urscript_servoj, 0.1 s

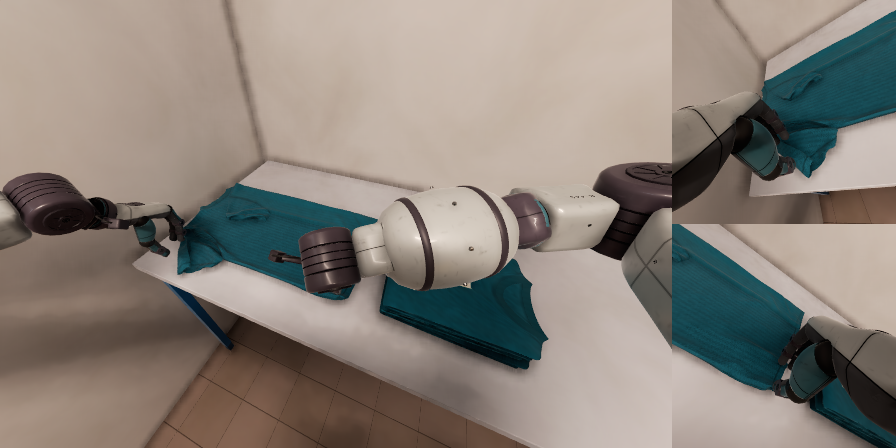R joints 115 24 -102 130 -133 101 -60, 543 47 74, -2 0 -100, 97 -24 -2, 30, tips 21 33 153, 30 83 155, 6 83 155. L joints 126 98 -107 122 63 -50 36, 573 526 101, -1 1 -100, -100 -4 1, 35, tips 21 -31 153, 30 -86 155, 6 -86 154. Torso joints 405. Base. Head 9 43. Camera 228 12 561, 72 11 -68, 15 -99 0
servoj([2.0082, 0.4199, -1.7717, 2.2754, -2.3194, 1.7701, -1.0459]) # right
rq_move(192) # right
set_thumb([0.021, 0.033, 0.153]) # right
set_index([0.030, 0.083, 0.155]) # right
set_middle([0.006, 0.083, 0.155]) # right
servoj([2.2051, 1.7131, -1.8673, 2.1302, 1.0948, -0.8753, 0.6231]) # left
rq_move(181) # left
set_thumb([0.021, -0.031, 0.153]) # left
set_index([0.030, -0.086, 0.155]) # left
set_middle([0.006, -0.086, 0.154]) # left
set_torso([0.405])
set_base([0.000, 0.000, 0.0000])
set_head([0.1491, 0.7505])

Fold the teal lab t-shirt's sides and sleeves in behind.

servoj([2.0436, 0.3912, -1.8116, 2.2879, -2.3040, 1.7713, -0.9919]) # right
set_thumb([0.022, 0.033, 0.153]) # right
set_middle([0.006, 0.084, 0.155]) # right
servoj([2.1997, 1.7513, -1.8683, 2.1550, 1.0847, -0.8741, 0.6202]) # left
set_thumb([0.022, -0.031, 0.153]) # left
set_middle([0.006, -0.085, 0.154]) # left
set_base([0.000, 0.000, 0.0002])
set_head([0.1476, 0.7514])
